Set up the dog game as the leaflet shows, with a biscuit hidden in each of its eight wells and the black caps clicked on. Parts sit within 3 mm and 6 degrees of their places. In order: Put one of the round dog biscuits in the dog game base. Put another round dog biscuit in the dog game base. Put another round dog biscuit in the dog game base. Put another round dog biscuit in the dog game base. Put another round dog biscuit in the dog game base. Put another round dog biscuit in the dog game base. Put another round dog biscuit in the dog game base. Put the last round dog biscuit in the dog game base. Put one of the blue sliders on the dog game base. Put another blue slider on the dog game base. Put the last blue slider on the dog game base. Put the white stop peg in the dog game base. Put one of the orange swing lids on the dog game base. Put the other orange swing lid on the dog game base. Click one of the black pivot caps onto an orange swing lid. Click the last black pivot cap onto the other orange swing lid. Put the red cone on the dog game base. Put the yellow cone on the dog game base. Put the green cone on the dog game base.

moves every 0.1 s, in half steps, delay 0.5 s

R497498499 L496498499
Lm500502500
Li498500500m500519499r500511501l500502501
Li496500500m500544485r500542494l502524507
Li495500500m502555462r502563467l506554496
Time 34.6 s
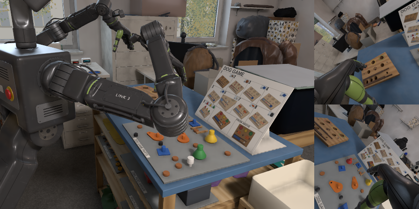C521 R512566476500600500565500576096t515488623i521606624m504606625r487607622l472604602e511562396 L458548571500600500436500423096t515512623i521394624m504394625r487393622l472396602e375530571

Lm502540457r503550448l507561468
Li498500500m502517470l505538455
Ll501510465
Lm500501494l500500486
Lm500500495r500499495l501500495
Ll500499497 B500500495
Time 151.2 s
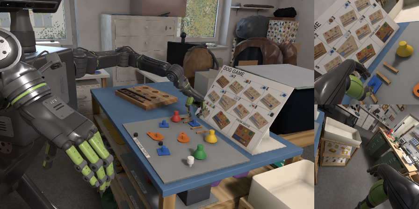C521 R470566341500600500597500475096t515488623i521606624m504606625r487607622l472604602e399563307 L548616524500600500400500492024t515473624i523434625m506434625r490460566l479461560e459557561

hold
hold
Lt500495500i500505500m500505500
hold
Lt500495500i500506500m500505500
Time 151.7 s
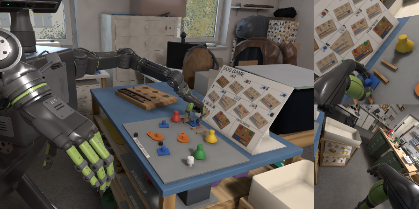C521 R470566342500600500597500475096t515488623i521606624m504606625r487607622l472604602e399563307 L549622524500600500400500492024t515473624i523434625m506434625r490460566l479461560e460559561

Lt500496500i500506500m500505500
Lt500496500i500506500m500505500
Lt500496500i500506500m500506500
Lt500498499i500502499m500501499
Lt500493497i499503498m500502498r500500499l500500499
Lt501488496i499504498m500504497r500500497l500500497
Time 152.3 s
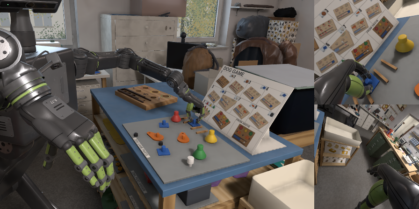C521 R470566341500600500597500475096t515488623i521606624m504606625r487607622l472604602e399563307 L549622524500600500400500492012t515467624i524441626m506440626r490460566l479461560e460559561

Lt501489497l501500497
Lr500500497
Li499505498r500500497l501499498
Ll500500498
Lr500500497l500500498
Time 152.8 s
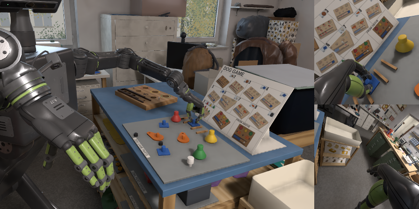C521 R470566341500600500597500475096t515488623i521606624m504606625r487607622l472604602e399563307 L549622524500600500400500492008t515466624i524443625m506442625r490460564l479461558e460559561

Lr500500497l500500498
L498488501
L498470501r499499498l500499498
L493448504500498500500
L485426511
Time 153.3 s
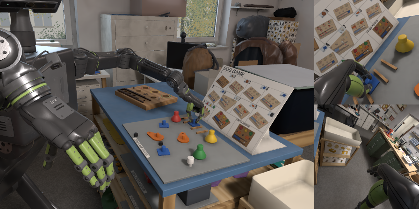C521 R470566341500600500597500475096t515488623i521606624m504606625r487607622l472604602e399563307 L549622524500600500400500492008t515466624i524443625m506442625r491460560l479460555e460559561

L467428529r500499499l500499499
L445452551500498500500
L430476564498496501500
L427490567498496501500t502491497r500498499
L425496568
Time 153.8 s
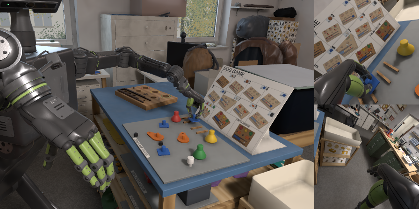C521 R470566342500600500597500475096t515488623i521606624m504606625r487607622l472604602e399563307 L548612525500600500400500491008t515466624i524443625m506442625r490459557l479459552e457557562

L425498568501496502500
L427498567
L427498567500496500500e411482505
Re497496499 L425498568500496500500e413488502
L425498568500496500500e417490495
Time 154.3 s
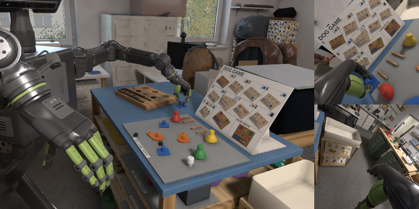C521 R470566342500600500597500475096t515488623i521606624m504606625r487607622l472604602e399563307 L530605542500600500401500488008t516466624i524443625m506442625r490457556l478458551e436551570

L427498569500496500500
L427504569
L434512563500496500500
L443526552
L462534533501498502500
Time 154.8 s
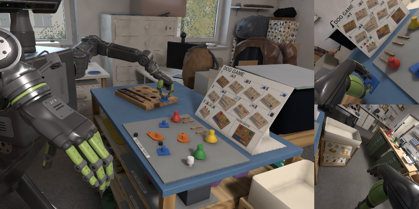C521 R469566342500600500597500475096t515488623i521606624m504606625r487607622l472604602e398563307 L509605560500600500401500484008t516466624i524443625m506442625r490457556l478458551e411546571

L486532515e496510499
L499524503
hold
L501500497
hold
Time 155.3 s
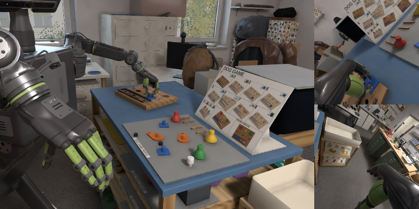C521 R469566342500600500597500475096t515488623i521606624m504606625r487607622l472604602e398563307 L492611576500600500402500482008t516466624i524443625m506442625r490457556l478458551e396543568

hold
hold
hold
L504500499
hold
L501498497
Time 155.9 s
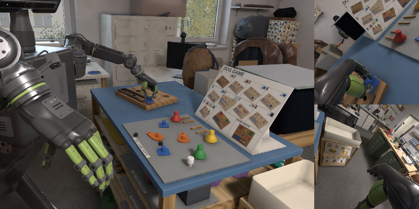C521 R469566342500600500597500475096t515488623i521606624m504606625r487607622l472604602e399563307 L492614576499600500402499481008t516466624i524443625m506442625r490457556l478458551e396545568

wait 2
L500500500499502498500
L500504500499504498500
L502508499
L501510497
L497506497500498500500
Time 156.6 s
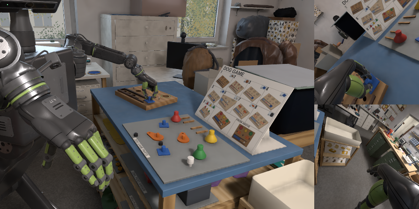C521 R469566342500600500597500475096t515488623i521606624m504606625r487607622l472604602e399563307 L493614576499600500402499481008t516466624i524443625m506442625r490457556l478458551e397545568

L494500495500494500500
L496498499500490500500
L497498503500490500500
L496500508501488502500
L493500513501484502500
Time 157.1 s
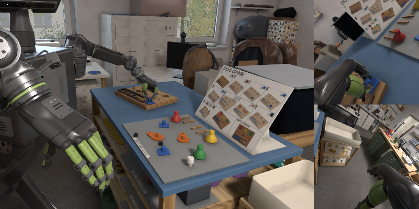C521 R469566342500600500597500475096t515488623i521606624m504606625r487607622l472604602e399563307 L492616576500600500402500483008t516466624i524443625m506442625r490457556l478458551e397545568

L491500518500486500500
L487502519500488500500
L491502511t500491498
L497500503
hold
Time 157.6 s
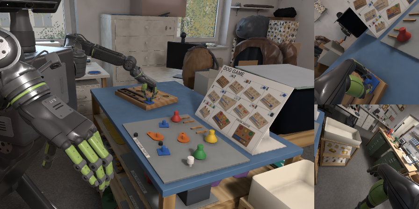C521 R469566342500600500597500475096t515488623i521606624m504606625r487607622l472604602e399563307 L491616577500600500404500472008t516466624i524443625m506442625r490457556l478458551e396545568

hold
L495498506500498500500
L488498514
L477498526
L467500535
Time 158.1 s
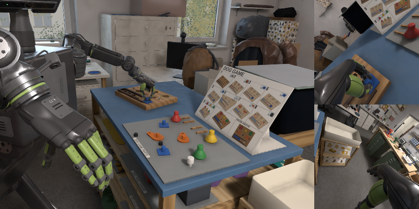C521 R469566342500600500597500475096t515488623i521606624m504606625r487607622l472604602e399563307 L489617580500600500406500467008t515466624i524443625m506442625r490457556l478458551e395544567

L458498547e469502489
L452498555e467508487
L449500558
L448498560
L448498560
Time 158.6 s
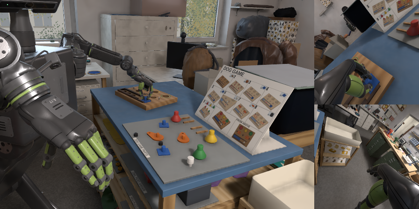C521 R469566342500600500597500475096t515488623i521606624m504606625r487607622l472604602e399563307 L485617586500600500406500466008t516466624i524443625m506442625r490457556l478458551e392543566

L448498560
L448498560
L450498560
L453498557
L455498552502500499500
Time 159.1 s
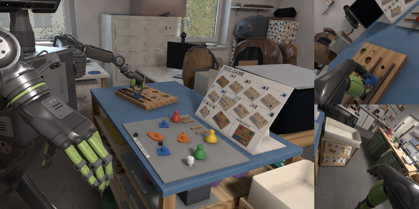C521 R469566342500600500597500475096t515488623i521606624m504606625r487607622l472604602e399563307 L470617602500600499406500466008t516465624i524443625m506442625r490457556l478458551e384547563

L463498543
L471498534
L480496523
L488498514
L495498506
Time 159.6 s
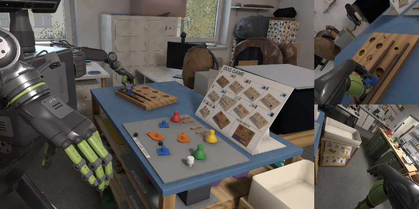C521 R469566342500600500597500475096t515488623i521606624m504606625r487607622l472604602e399563307 L456617618500600499406500466008t516465624i524443625m506442625r490457556l478458551e380555561

hold
hold
Lt501493498i499505499m500503499
Lt500498500i499502500m500501500
Lt500501500i500499500m500499500
